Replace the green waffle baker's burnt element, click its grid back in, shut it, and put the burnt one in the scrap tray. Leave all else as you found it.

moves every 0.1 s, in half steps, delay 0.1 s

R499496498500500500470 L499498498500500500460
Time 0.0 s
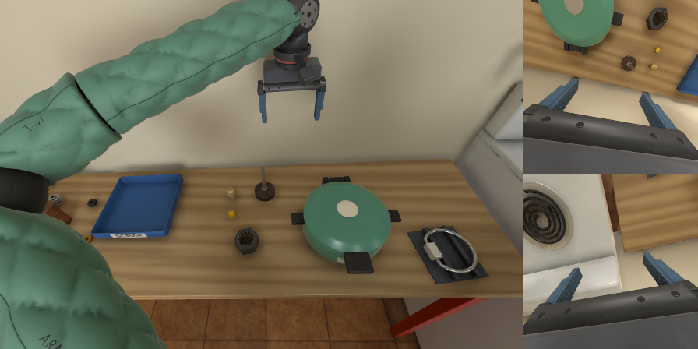C548 R655586367500600500400500501110e732549268 L508586366500600500400500501110e410551287

R487500490 L498502494499496498460
R470506478503500500500 L497508487496488498460
R445512461504500499500 L494516479493480498460
R427518448504500499500e489492511 L494524472493472498478
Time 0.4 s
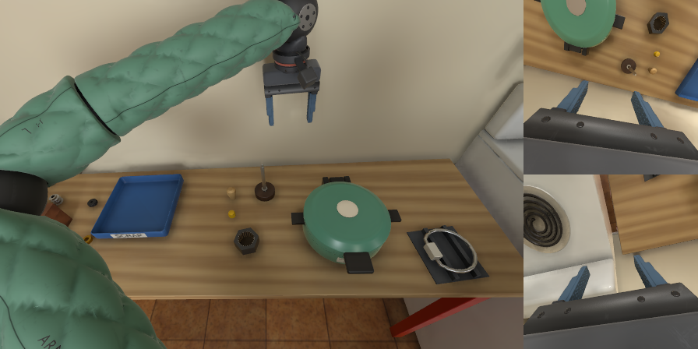C548 R649588363500600501400500501080e732549268 L507588363501600497400501493059e409552287

R413522439506500501500e484488515 L491528469492466496500
R409522437506500501500e482488519 L490528467491464494500
R410522438506500501500e478488524 L493530468489466496500
R410524438506500501500e472484526 L494530469489466496500
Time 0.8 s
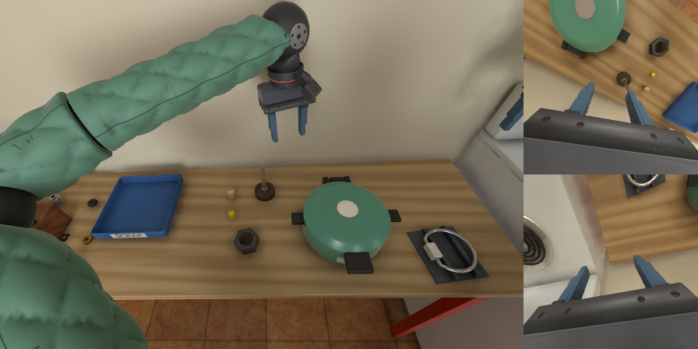C548 R630593351501600506400501501080e729546270 L505595357505599491405502468056e405555283

R411524437506500501500e469482529 L496530468489466496500
R411522437506498501500e464480532 L494528466491464494500
R411522437506498501500e460476536 L493528468491464494500
R411524437506500501500e450474541 L494530469491466494500
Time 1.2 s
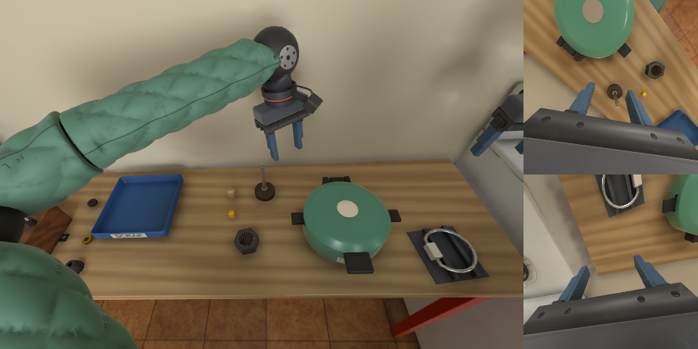C548 R610599338501599511400501501080e723540275 L504602350512598486418502443056e400558279

R413524439504500502500e449474542 L497530470490466493500
R411524437504500502500e441472545 L497530470491464492500
R411524437506500501500e434470546 L497530470493464490500
R411524437506500501500e427470546 L497530470494466492500
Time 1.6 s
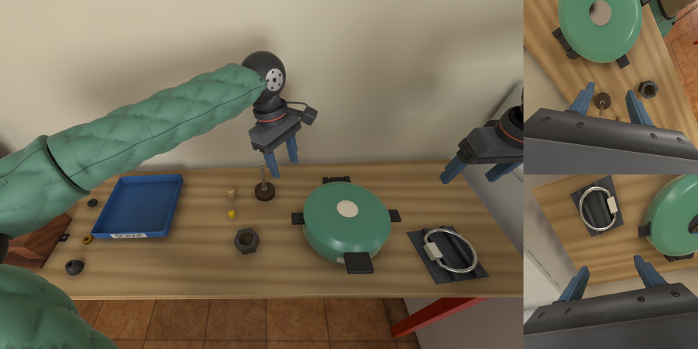C548 R591604325501599515400501501080e711533283 L503609344521596484435502424056e394563273

R411524437506500501500e421468548 L497528470496466491500
R414522437507500502500e417468546 L498526471497466490500
R413524436507498502500e407468546 L498528471496464488500
R414524437504498502500e399468542 L498528471494464489500
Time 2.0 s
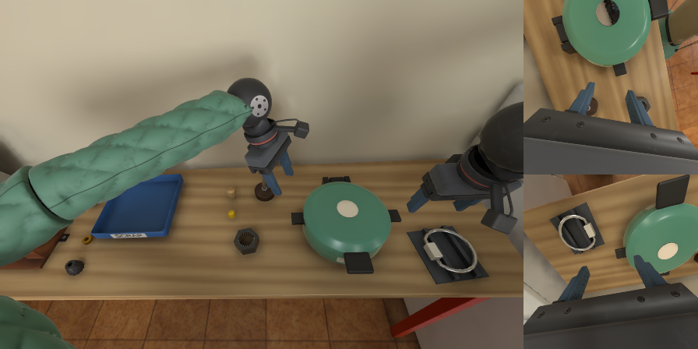C548 R571610312501598520400501501080e692524292 L502616338532594487457503410056e387569265

R413524439504500502500 L499528473494464489500
R414524440506500501500 L499528473497466490500
R414524437506500501500 L497528472497466490500
R417522438506500501500e378474525 L497526472497466490500
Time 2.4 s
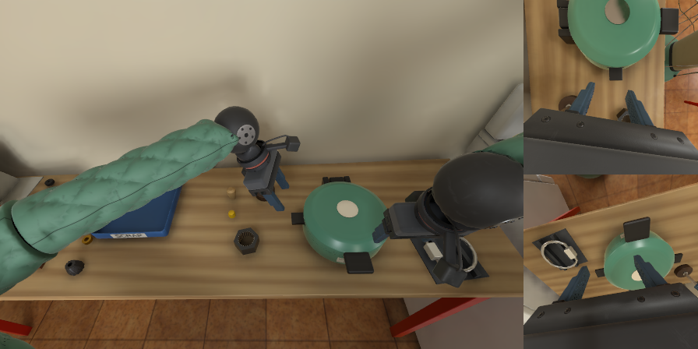C548 R552616300501597523400501501080e668516300 L501623333542591494483502402056e381576255

R430518448e392478517 L500522477497472492500
R448514462504498502500e420488514 L499516483498480494500
R472508476 L503508490499486496500
R491502489
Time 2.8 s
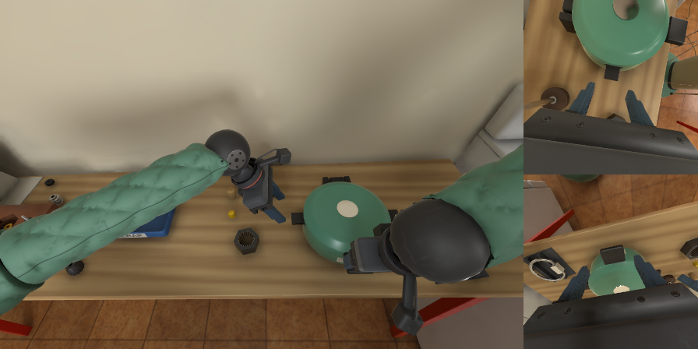C548 R539620291501597526400501500080e650511302 L500627329547588500499500400056e378580249

hold
hold
hold
hold
